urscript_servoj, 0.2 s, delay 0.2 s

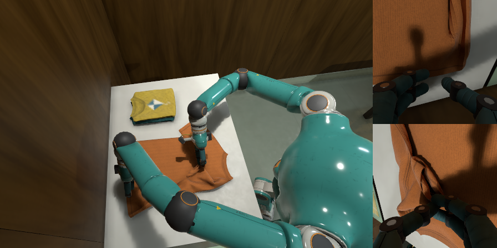R joints 95 48 -51 104 -78 81 -46, 436 18 819, -27 48 -84, 41 -73 -55, 0, tips 0 -3 142, 12 3 145, -12 3 144. L joints 134 39 -115 52 -74 90 156, 661 225 831, -4 43 -90, -51 77 39, 17, tips 0 18 145, 12 -16 147, -12 -16 147. Torso joints 330. Base. Camera 362 339 1660, 20 -48 -85, -94 -35 -2
servoj([1.6519, 0.8318, -0.8900, 1.8189, -1.3584, 1.4200, -0.7966]) # right
rq_move(255) # right
set_thumb([0.000, -0.003, 0.142]) # right
set_index([0.012, 0.003, 0.145]) # right
set_middle([-0.012, 0.003, 0.144]) # right
servoj([2.3311, 0.6731, -2.0155, 0.9087, -1.2992, 1.5788, 2.7293]) # left
rq_move(220) # left
set_thumb([0.000, 0.018, 0.145]) # left
set_index([0.012, -0.016, 0.147]) # left
set_middle([-0.012, -0.016, 0.147]) # left
set_torso([0.330])
set_base([0.000, 0.000, 0.0000])

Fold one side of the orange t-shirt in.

set_thumb([0.000, 0.013, 0.133]) # right
set_index([0.012, -0.010, 0.137]) # right
set_middle([-0.012, -0.010, 0.138]) # right
servoj([2.3678, 0.8891, -1.9607, 1.1268, -1.2503, 1.4940, 2.7462]) # left
rq_move(186) # left
set_thumb([0.000, 0.027, 0.145]) # left
set_index([0.012, -0.025, 0.147]) # left
set_middle([-0.012, -0.025, 0.147]) # left
set_base([0.000, 0.000, 0.0003])
